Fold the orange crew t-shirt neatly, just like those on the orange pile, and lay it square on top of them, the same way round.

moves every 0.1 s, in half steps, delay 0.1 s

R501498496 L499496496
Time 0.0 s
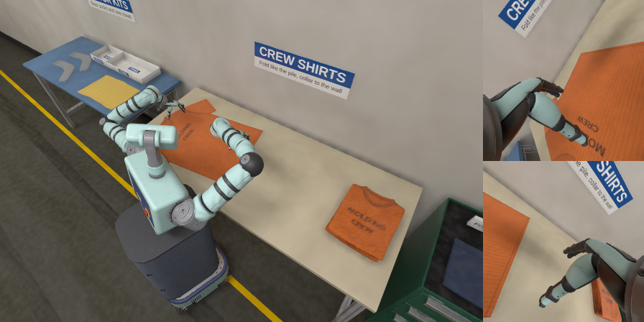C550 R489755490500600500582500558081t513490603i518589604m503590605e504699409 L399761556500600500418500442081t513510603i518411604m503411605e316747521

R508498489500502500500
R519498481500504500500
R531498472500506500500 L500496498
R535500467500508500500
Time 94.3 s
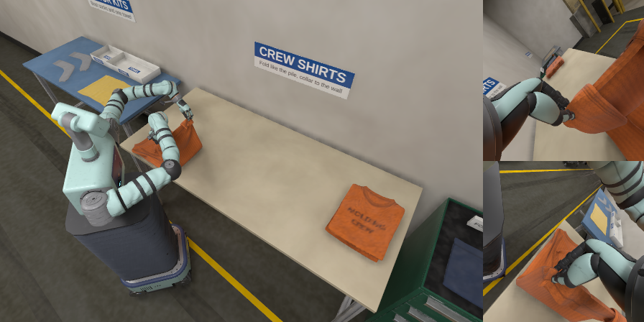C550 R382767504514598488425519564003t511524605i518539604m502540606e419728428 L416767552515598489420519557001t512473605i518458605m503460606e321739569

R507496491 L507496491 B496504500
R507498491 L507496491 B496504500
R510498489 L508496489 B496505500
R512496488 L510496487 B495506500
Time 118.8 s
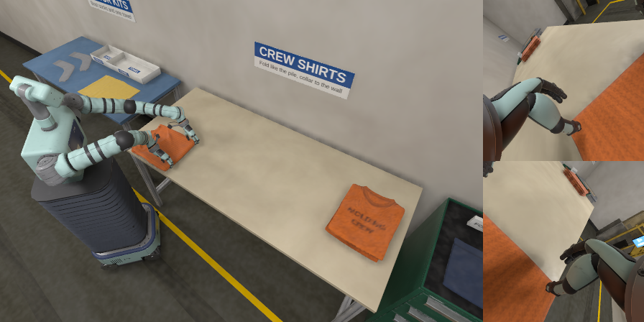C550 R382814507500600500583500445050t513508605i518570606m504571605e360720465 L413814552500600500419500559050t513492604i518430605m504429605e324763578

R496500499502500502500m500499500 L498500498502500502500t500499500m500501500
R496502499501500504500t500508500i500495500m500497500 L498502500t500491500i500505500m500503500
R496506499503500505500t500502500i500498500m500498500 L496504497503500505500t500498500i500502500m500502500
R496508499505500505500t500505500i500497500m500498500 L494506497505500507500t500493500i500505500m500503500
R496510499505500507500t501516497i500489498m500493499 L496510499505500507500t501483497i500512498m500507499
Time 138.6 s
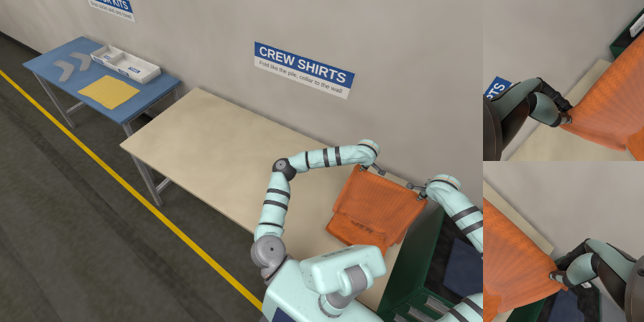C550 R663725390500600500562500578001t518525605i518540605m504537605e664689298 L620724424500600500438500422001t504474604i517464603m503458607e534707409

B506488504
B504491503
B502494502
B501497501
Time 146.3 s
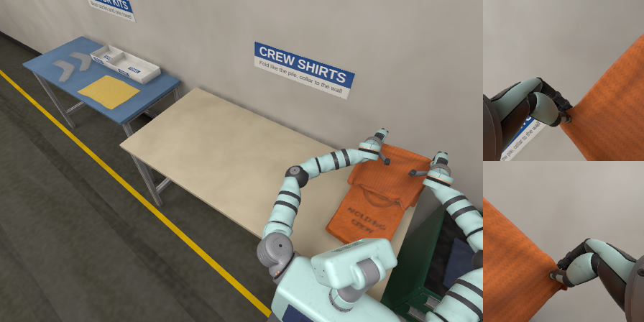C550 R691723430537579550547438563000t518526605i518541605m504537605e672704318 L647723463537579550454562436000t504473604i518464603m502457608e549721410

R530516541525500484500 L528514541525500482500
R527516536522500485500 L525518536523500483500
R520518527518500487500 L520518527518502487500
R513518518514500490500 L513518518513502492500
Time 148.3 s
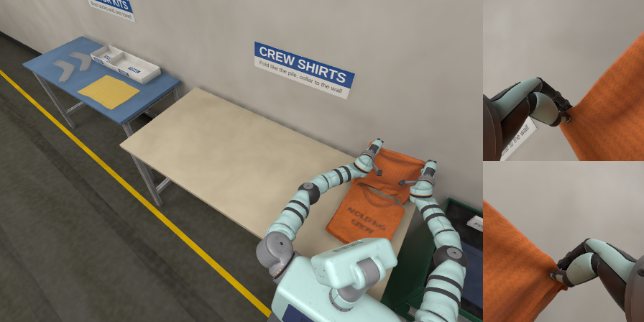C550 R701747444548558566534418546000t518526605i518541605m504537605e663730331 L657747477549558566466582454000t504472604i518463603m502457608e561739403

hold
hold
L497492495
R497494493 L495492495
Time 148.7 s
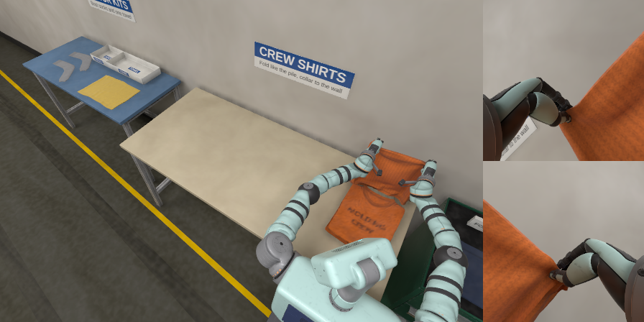C550 R701747444549558566534418546000t518526605i518541605m504537605e663730331 L657747477549558566466582454000t504472604i518463603m502457608e561739403

hold
hold
hold
hold
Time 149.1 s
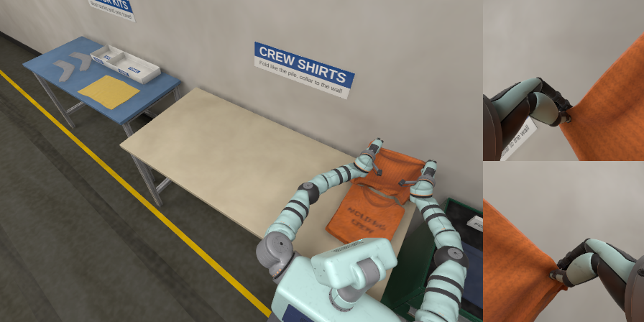C550 R701747444549558566534418546000t518526605i518541605m504537605e664729331 L657747477549558566466582454000t504472604i518463603m502457608e561739403

R494496489 L491496491
R489496482498500500500 L487496482498500500500
R485496478498500502500 L483496477498500502500
R484496473498500502500 L482496475497500504500
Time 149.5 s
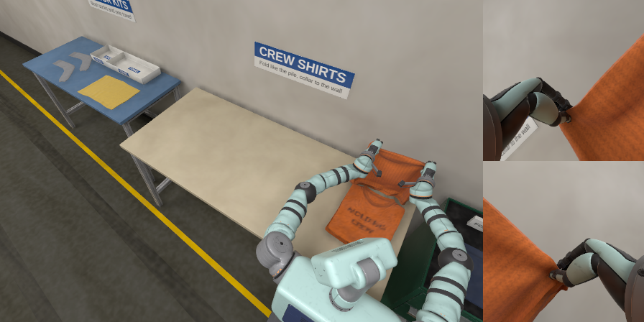C550 R700747442548558565535419547000t518526605i518541605m504537605e666729329 L655747475549558565466581453000t504472604i518463603m502457608e558740405

R480498471498500502500 L480498473497500504500
R478500470495500503500 L478500472498500502500
R479502468495500503500e519490481 L479500468496500501500
R477502466495500503500 L477502466495500503500e472502510
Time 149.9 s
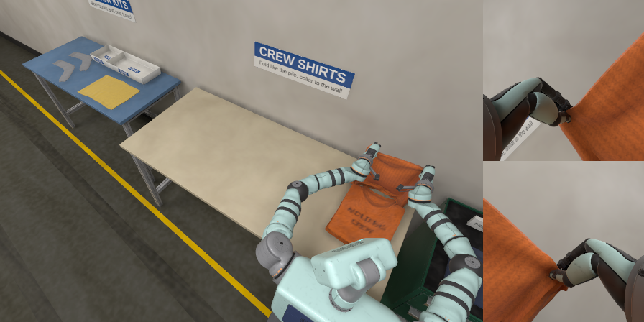C550 R696747436547561564536421549000t518526605i518541605m504537605e672728323 L651748469547561564464579451000t504472604i518463603m502457608e551742408

R475502464495500505500 L473502466495500505500
R475504462495500505500 L473502464493500505500
R474508462493500503500 L474506462493500505500
R474508462493500505500 L474508462493500505500
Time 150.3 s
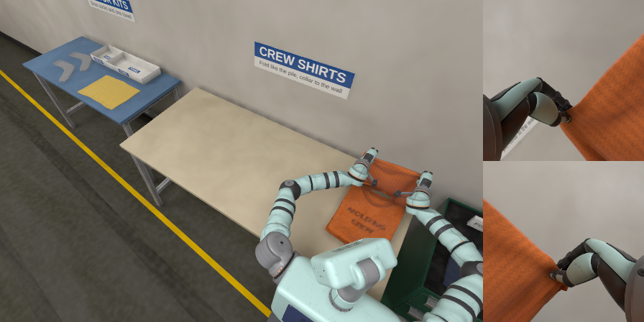C550 R690749429545565561539424552000t518526605i518541605m504537605e677726318 L645749461545565561461576447000t504472604i518463603m502457608e544744410

R474512462493500505500 L471510463493500505500
R474518462491500505500e510498485 L471518463493500505500
R472524461491500507500e510500485 L474524462493500505500
R472530461493500507500e510508485 L474528462493500505500e478514501
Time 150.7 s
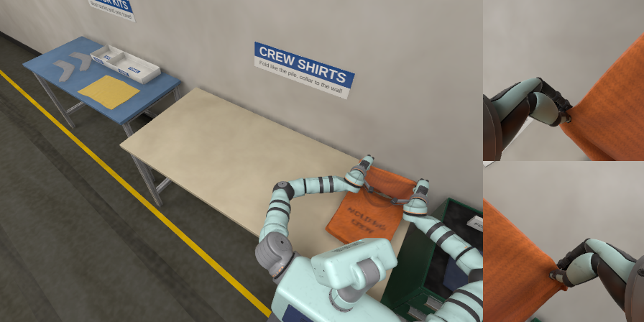C550 R684753420543570557541429556000t518526605i518541605m504537605e680726313 L639753453542570558459571444000t504472604i518463603m502457608e537747411

R474536462493500507500 L474536462491500507500
R474540462491500507500 L473540464491500507500
R474544462491500507500 L472546461491500507500
R474546462491500505500 L472546461491500507500
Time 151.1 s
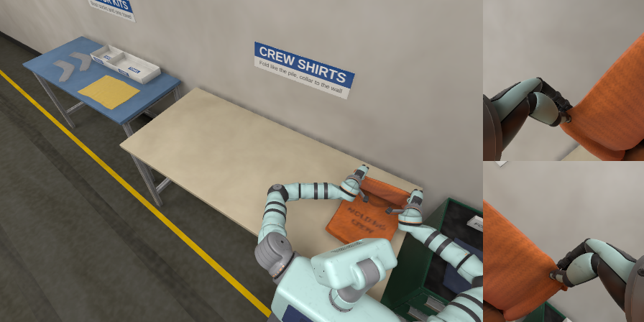C550 R678762412539575553545434561000t518526605i518540605m504537605e683729309 L633762445539575553455566439000t504473604i518463603m502457608e532752411

R474546462491500505500e503518492 L474546462491500507500e481522495
R472546461491500507500e503516492 L474544462491500507500e481520495
R472542461491500507500e503520490 L472542461493500507500e481522491
R474540462493500505500e502522490 L472540461493500505500e481524491
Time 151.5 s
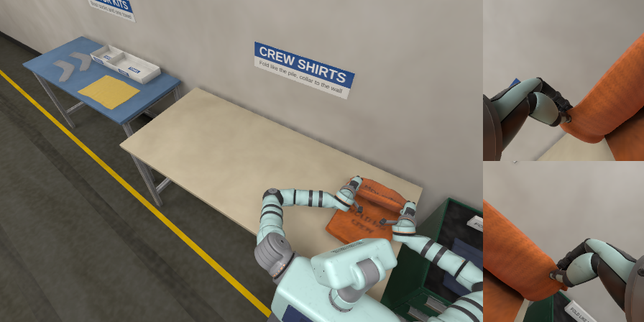C550 R672774404535580548548441565000t518526605i518540605m504537605e684733306 L627773436535580548452559435000t504473604i518464603m502457608e527758409

R474540462493500505500e501522492 L472540461493500505500e481524489
R474540462493502505500e501524492 L473540464493500505500e483524489
R474538462493502503500e499524492 L475538464493500505500e483522489
R473538464493500503500 L475538464495500505500e484522487
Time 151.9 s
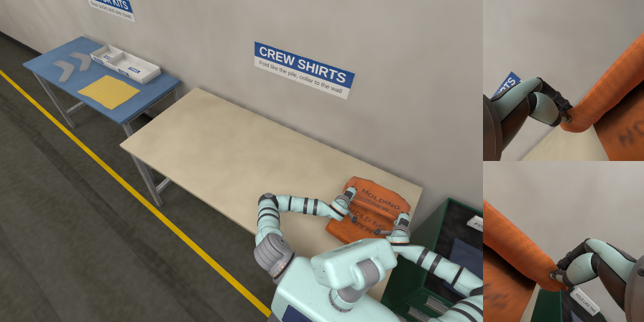C550 R666783395532584544550445567000t518526605i518540605m504537605e685738303 L621783428532584544450554432000t504473604i518464603m502457608e522763407

R475538466493500505500 L475536466495500503500
R477536466495500505500 L475536466493500503500
R477532466495500503500 L477532466493500505500
R477530468493500503500 L477530468495500505500
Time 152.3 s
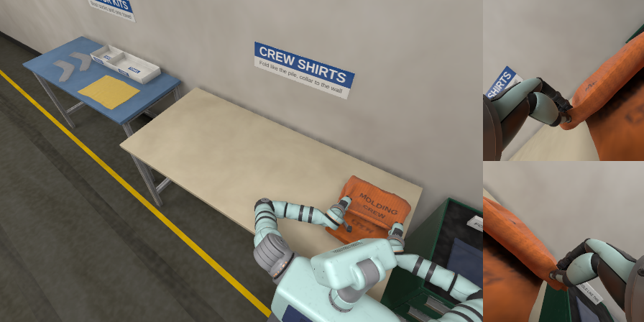C550 R661792388530587540552450569000t518526605i518540605m504537605e684744301 L616792420530587540449550430000t504473604i518464603m502458607e518769404

R479528468493500505500 L479528468495500505500
R480526471493500505500e499512496 L478526470493500505500e489512492
R480524471493500503500e498510498 L480522473493500505500e489508494
R482520473495500503500 L480520475495500505500e489510492
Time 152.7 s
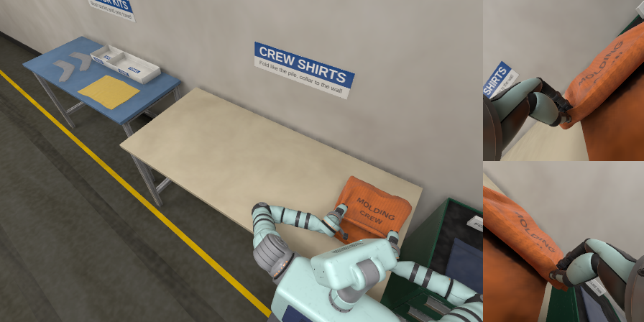C550 R656799381527589536553455572000t518526605i518540605m504537605e684749299 L611799414527589536447545428000t504473604i518464603m502458607e515773401

R484516475495500505500 L484518475495500503500e491510493
R483516477493500505500 L483516477493500503500
R485514479495500503500 L485512479493500503500
R487510480495500503500 L487510482495500503500
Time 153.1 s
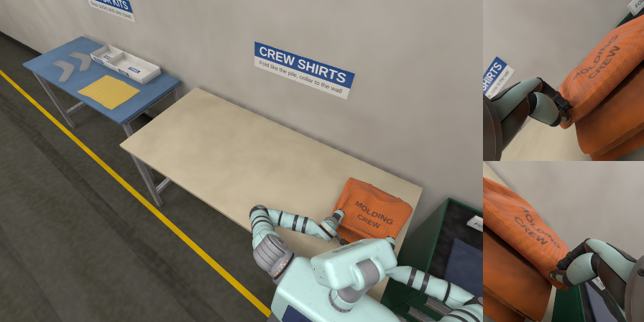C550 R652804376524592533554460574000t518526605i518540605m504537604e684752298 L607803409524592532446540426000t504473604i517464603m503458607e512775399

R489508482 L488510484497500504500
R492506487496500501500 L492506487497500504500
R495504493 L495502491
R497500495
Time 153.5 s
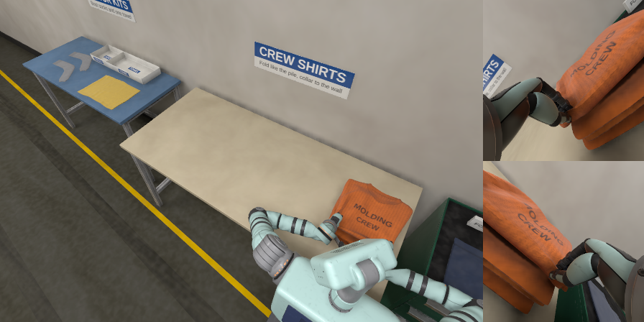C550 R650806373522593530555463575000t518526605i518540605m504537605e683754297 L605806406522593530445537425000t505473604i517464603m503458607e511777397

hold
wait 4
L500500500
hold
hold
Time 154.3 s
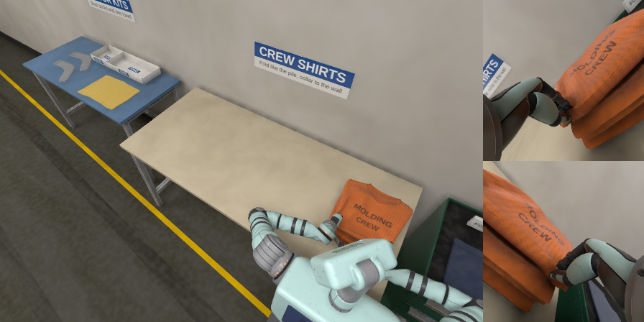C550 R650806373522593530555463575000t518526605i518540605m504537605e683754296 L605806406522593530445537425000t505473604i517464603m503458607e511777397

hold
hold
R497498495502500498500 L497498495502500498500
R493500491504500499500 L493500491505500497500
R492502489505500497500 L492502487505500497500
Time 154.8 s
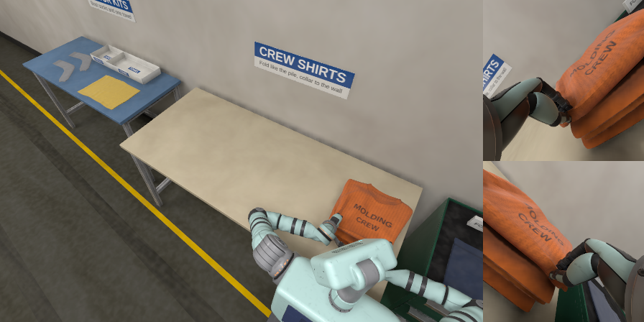C550 R649806372523592531555462574000t518526605i518540605m504537605e683755296 L605806406523592531445539426000t505473604i517464603m503458607e511777397

R490502486507500497500e496510499 L490504486505500497500
R490504484505500497500 L490504486505500497500
R492504487503502496500 L490504486
R492504489502502498500 L492504487502500498500
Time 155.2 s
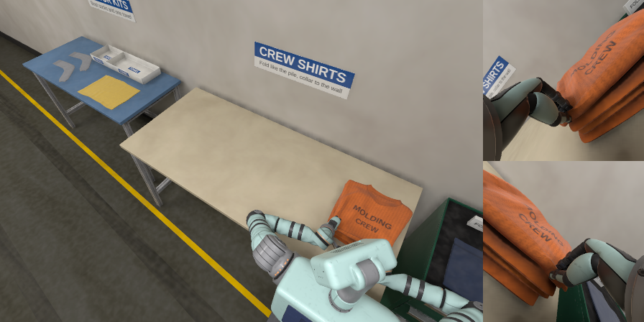C550 R648807370525590534554457573000t518526605i518540605m504537605e683757295 L603808403525591534447542427000t505473604i517464603m502457607e509779395

R494504489 L493504491
L495502493
Le499494504
Rt499533484
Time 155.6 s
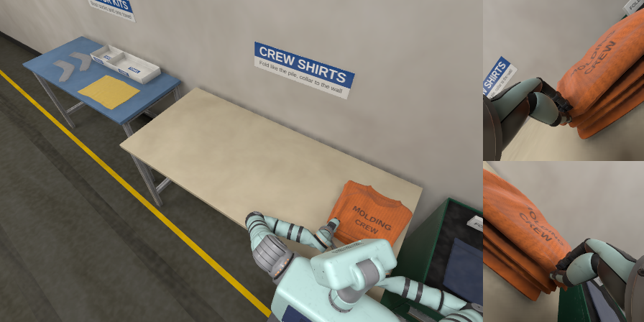C550 R647808369526590535554456572001t518526605i518540605m504538605e682759295 L602808402526590535447544427000t505473605i518463604m502458607e508781394

hold
hold
hold
R500498498495500503500t498531487i497481490m500492495 L500498500495500503500t511468486i497515491m502513492
R500498498489500508500t497518494i499496497m499503499 L500498500489500508500t509482494i499501498m501501497
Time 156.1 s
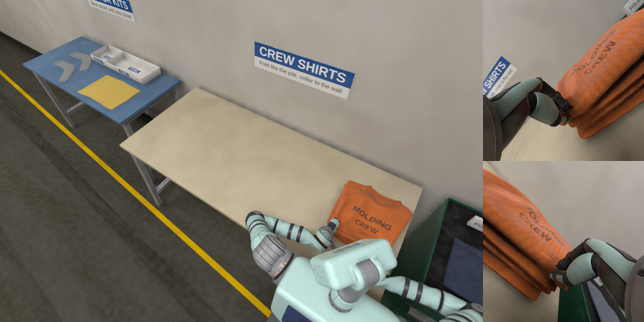C550 R647808369526590535554457572001t518526605i518540605m504538605e682759295 L602808402526590535447543427000t505473605i518463604m502458607e508780394

R500498500486500510500t495500499i500513500m499519502 L500498500486500510500t508501499i500484502m501488498
R500496500486500510500t495492500i500520501m499520501 L500496500486500510500t507510500i501480502m500482500
R502496500486500510500t495491499i500519500m500518500 L500494500486500510500t506512500i500482500m500485499
R502494500486500510500t497491499i500516498e507474509 L500494500486500510500t502510500i500486500m500489499
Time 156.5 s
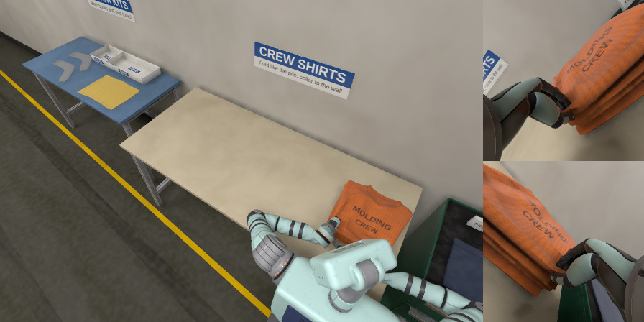C550 R647808368519595525556468576019t514522605i518553606m503555606e683756295 L602808402519595525444532423018t512477604i518448605m503444606e509779395

R500494500484500512500t499497500i500506500m500504500 L502494500486500512500t500503500i500494500m500497499
R500494502484500512500i500501500 L502494500484500512500
R502494502484500512500t500501500i500498500 L500496500484500512500e514486514
R500494500486500510500i500498500 L500496502486500510500
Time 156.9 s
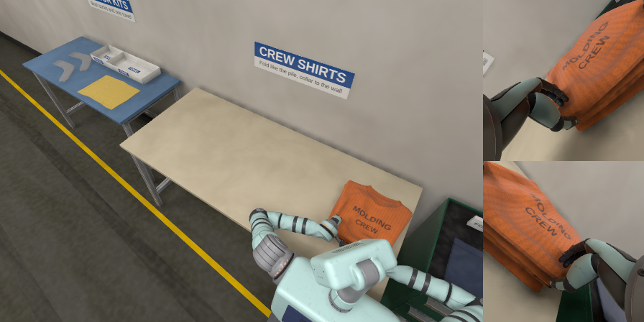C550 R647808369511598514559482579032t512517605i517562605m503561605e684751297 L602808402510598514442517421031t513482604i518439605m503439605e512778396

R498496498491500509500 L498496498489500506500
R497498493493500505500 L497496493493500505500
R492498489495500503500 L493498491495500503500
R488498486495500503500 L490500486495500503500
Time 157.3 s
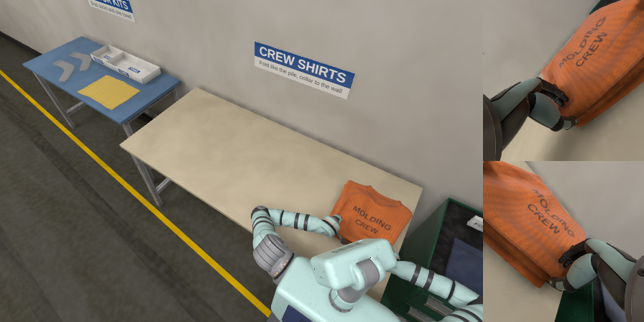C550 R646808368505600507559491580031t512518604i517561605m503561605e685749297 L602808401505600507441509420031t513482604i518439605m503439605e514776398

R488500484 L487498482
R489500482498500502500 L487498482498500502500
R489498482495500503500 L488498484495500503500
R489496482495500503500 L489498482495500503500
